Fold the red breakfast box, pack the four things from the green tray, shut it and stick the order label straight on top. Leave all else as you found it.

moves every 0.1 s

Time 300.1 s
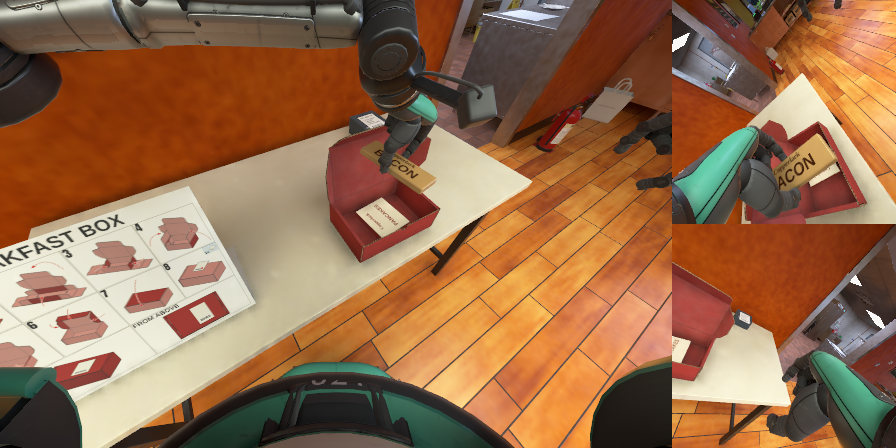C552 R618554322497595531492469595032t515515625i515579625m506544574r490540566l478539560e611578232 L526558336488598513425500434027t515484624i515428625m506455563r490457556l478458551e429509300 E500548

hold
L499502500
L504520505500502500500
L510539511500504500500
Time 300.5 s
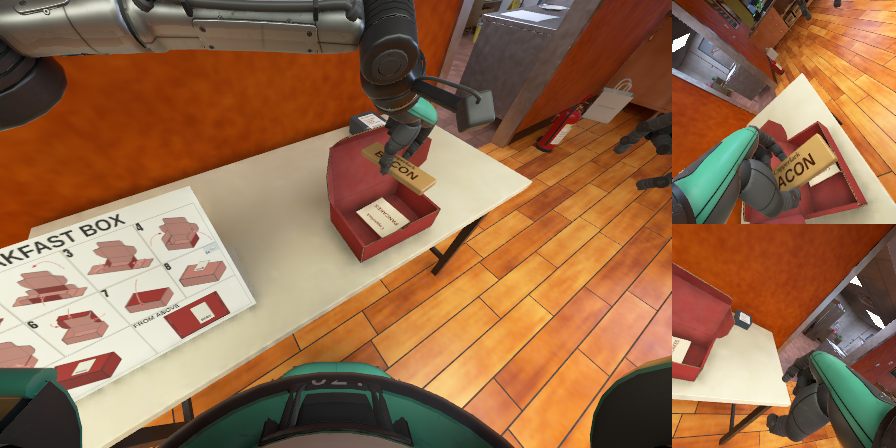C552 R618553322498595531492469595032t515515625i515579625m506544574r490540566l478539560e612578232 L527561337488598513424500435027t515484624i515428625m506455563r490457556l478458551e430510301 E500548

L513550515500505499500t500492499i501509498
L513551515500505499500t500489499i501511498e512525507
L512550514500506499500t500487498i501512497e514524506
L511549514500506499500t500485498i501514497e514526505
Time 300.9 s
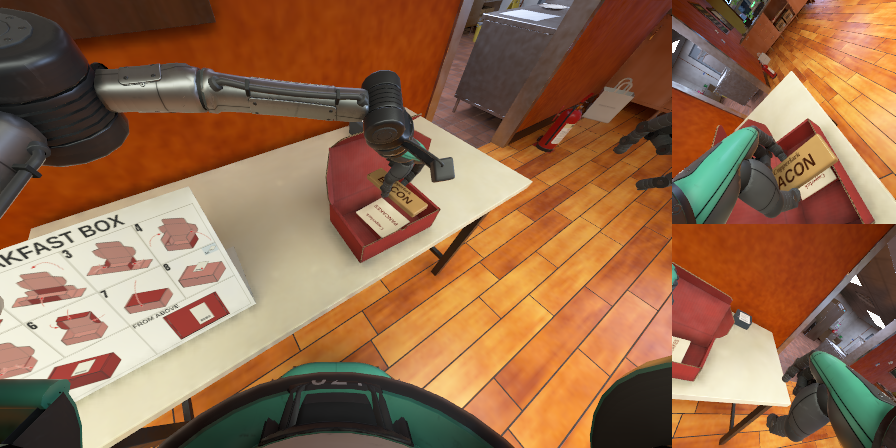C552 R618554322497595531492469595032t515515625i515579625m506544574r490540566l478539560e611578231 L532582343489598514419499441026t515483624i515429625m506455563r490457556l478458551e435521303 E500548

L506548516501505499500t501484497i502516496e512528504
L499545520501503499500t501482497i502517496e507526502
L488542524e499523500
L480536526e494520499
